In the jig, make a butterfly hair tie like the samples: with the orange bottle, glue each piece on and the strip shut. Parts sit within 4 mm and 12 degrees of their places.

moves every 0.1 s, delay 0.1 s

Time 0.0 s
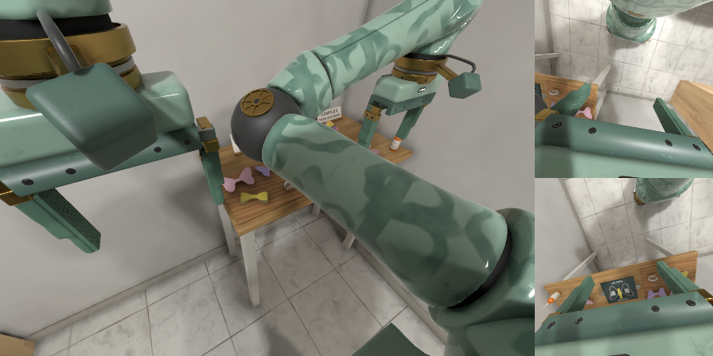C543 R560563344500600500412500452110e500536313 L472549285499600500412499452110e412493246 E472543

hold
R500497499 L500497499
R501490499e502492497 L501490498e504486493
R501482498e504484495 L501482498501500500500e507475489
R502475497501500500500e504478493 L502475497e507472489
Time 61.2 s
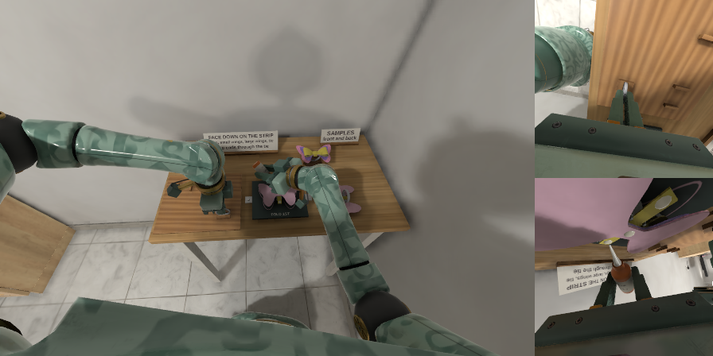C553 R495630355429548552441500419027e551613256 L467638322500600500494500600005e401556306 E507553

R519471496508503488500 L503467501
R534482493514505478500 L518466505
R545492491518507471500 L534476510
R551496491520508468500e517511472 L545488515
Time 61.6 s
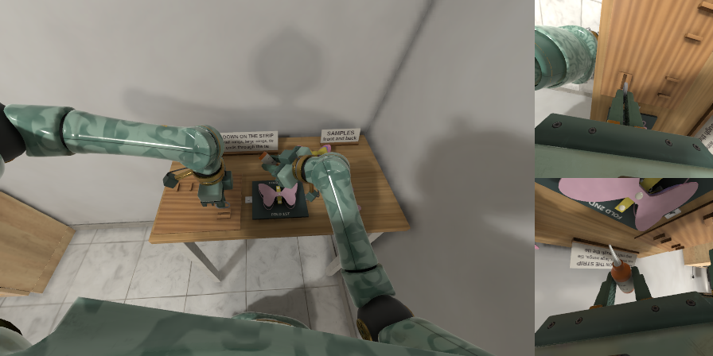C553 R503620353441553560440521423027e554615254 L470628323501600500493500600005e403550308 E507553

R552497490520508467500e518509470 L550496518
R552497489518507466500e520507473 L552500518
R552497488514507465500 L552501517
R552499487506507464500 L546506516
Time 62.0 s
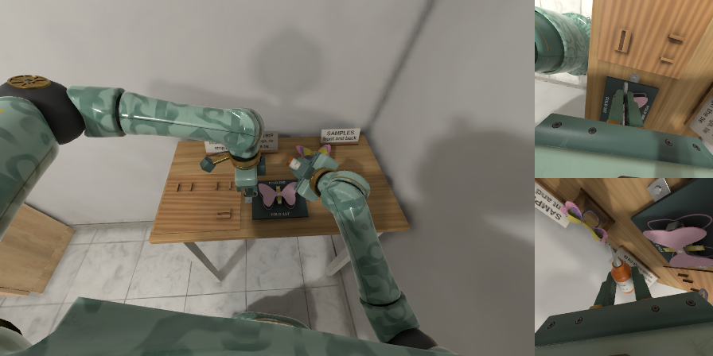C553 R525618349475553581454567442027e562618242 L490625331500600499494501600005e423550316 E507553

R552501486498508462500 L538510514
R552501485494508461500 L526511509
R552500484493508461500 L515510505
R552500484491508462500 L506506503
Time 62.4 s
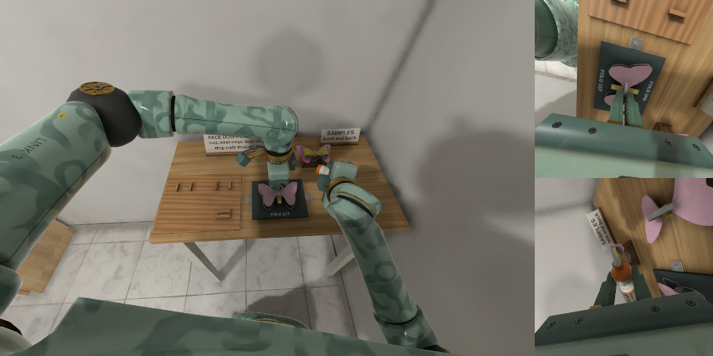C553 R547617343513555583491584446027e568619238 L507628336500600499493501600005e440553317 E507553

R551501484489507463500
R549503484482505466500 L500500500
R546504483474505471500
R544505483470505473500
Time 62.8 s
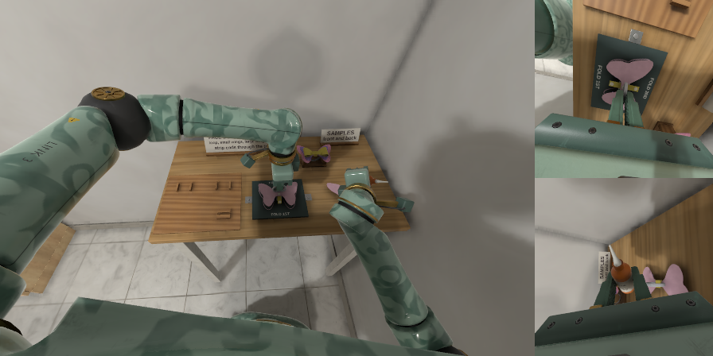C553 R569618336549551571528568432027e574618238 L508630337500600500494500600005e442555317 E507553

R543505483469504473500
R541508484470504474500
R535513485473504477500
R523524490483502486500
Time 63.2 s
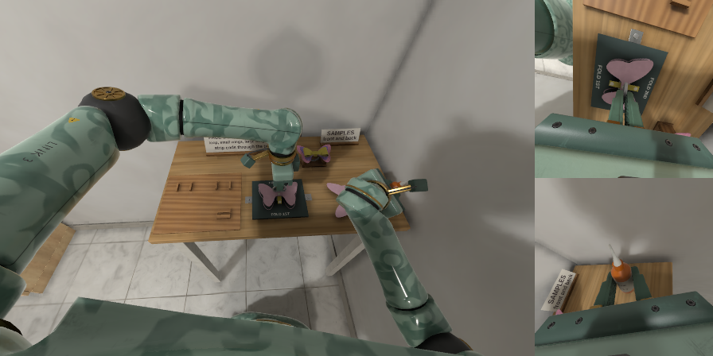C553 R588620329574551544540519410027e574617243 L508630337500600500494500600005e442555317 E507553

R511533495494501495500
R503530498
R500522499
R499514500
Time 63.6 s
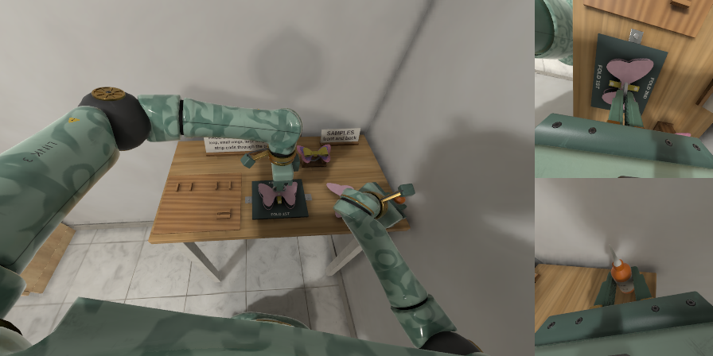C553 R594632327581547535539500408027e577617242 L508630337500600500494500600005e442555317 E507553

R499510500
R500508500
R500507499
R500504499
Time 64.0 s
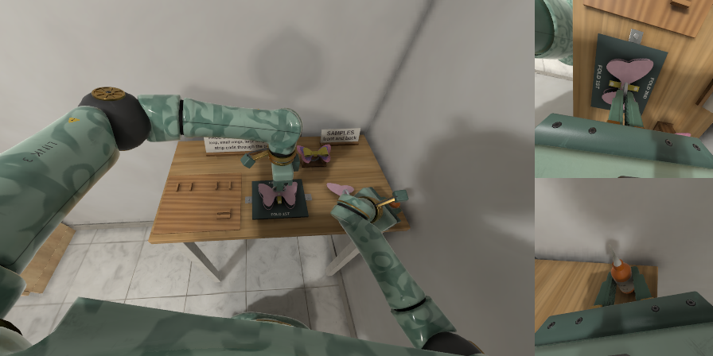C553 R594637327581547535539501408027e578617241 L508630337500600500494500600005e442555317 E507553

hold
hold
R500500500499500500521 L500504499500501500500
L499508499
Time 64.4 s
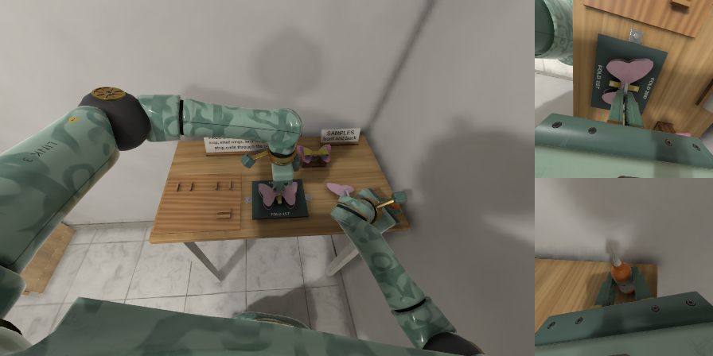C553 R594638327581547535539500408027e578617241 L508630337500600500494500600005e442555317 E507553

L499508500
L500506500
hold
L500501499
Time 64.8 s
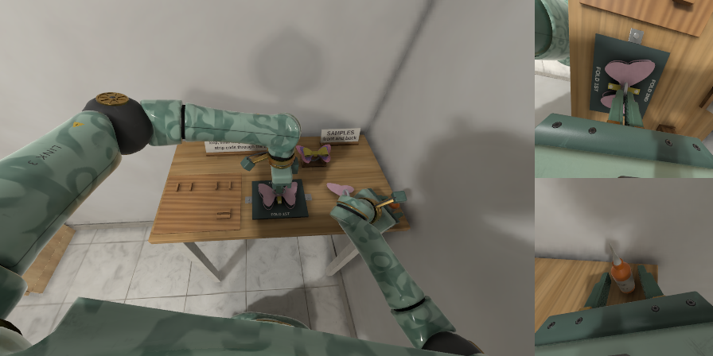C553 R594638327581547534539500408048e577617241 L508633337500600500494500600005e442557317 E507553

hold
hold
R491492496 L500501500500501500520
R482482492e490502497
R480472491 L500501499500500500500
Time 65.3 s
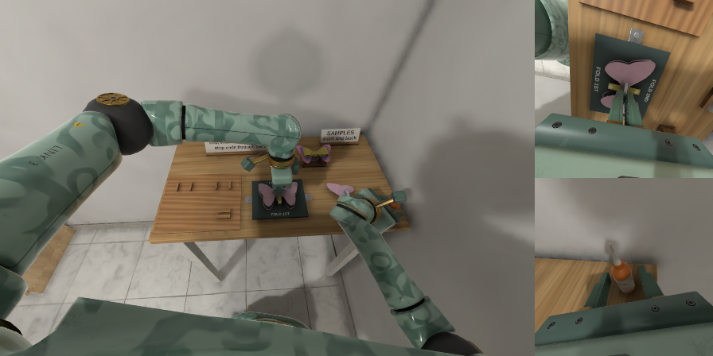C553 R593637326581547535539500408048e576617241 L508633337500600500495500600016e442557317 E507553

R483463493
R490457499
R497455509500499500500
R499467527500494501500
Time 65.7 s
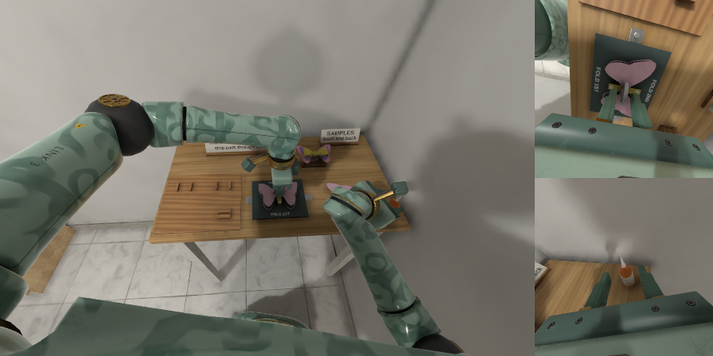C553 R586622324581547535540500408048e570618242 L508634337500600500495500600025e442557317 E507553

R498482543499489502500
R498492551499487503500
R498496551499487503500
R498497544499489502500e517484529
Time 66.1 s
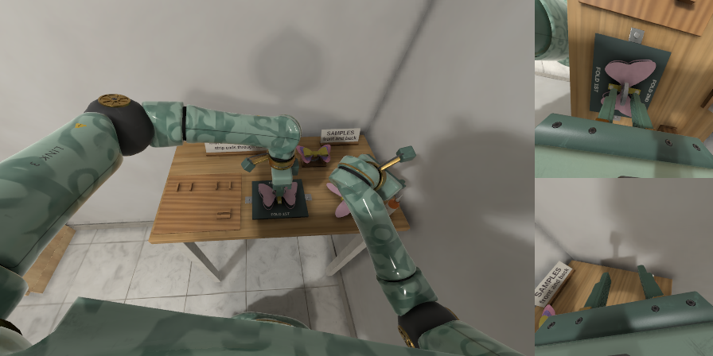C553 R585612340574550544551500414048e572614255 L508634337500600500495500600025e442557317 E507553

R498498535499491502500
R499499523500493501500
R499499513500496501500
R499499505500498501500
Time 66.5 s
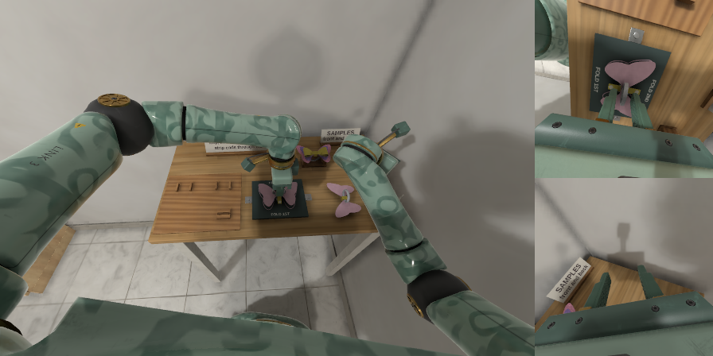C553 R584611355567553552562500421048e577608265 L508633337500600500495500600025e442557317 E507553

R500500501
hold
hold
L500489500502500500540
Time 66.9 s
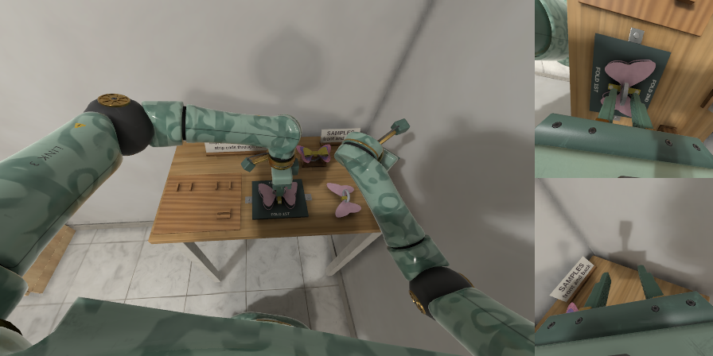C553 R584611357566553553563500422048e578607266 L508633337500600500495500600025e442557317 E507553

L499480500505500500540
L499483500510500501540
L499492501515500501540e499486502
L500497502517500501531
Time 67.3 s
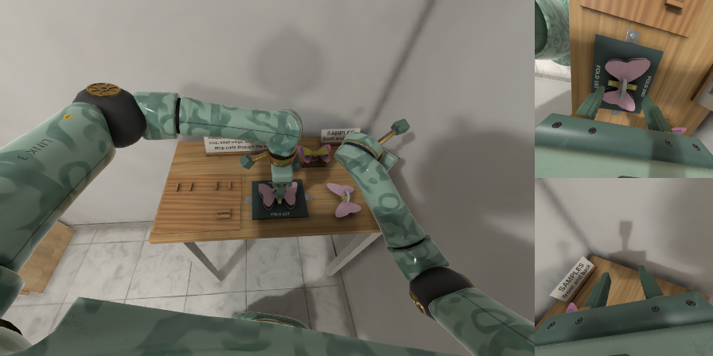C553 R584611357566553553563500422048e578607266 L508628337500600508495492600079e441553318 E507553

L500497502517500501500
L500497502517500501500
L500498502517500501500
L500504503513500501500
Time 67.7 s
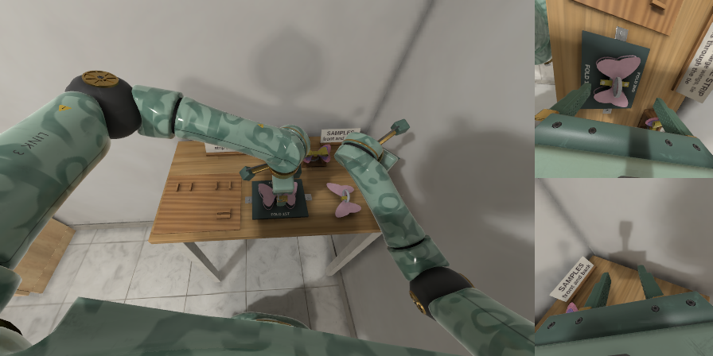C553 R584611357566553553563500422048e578607266 L508627338498594533495467594110e441549318 E507553

L500509503509500500500
L499512502505500500500
L500510502
L500507501
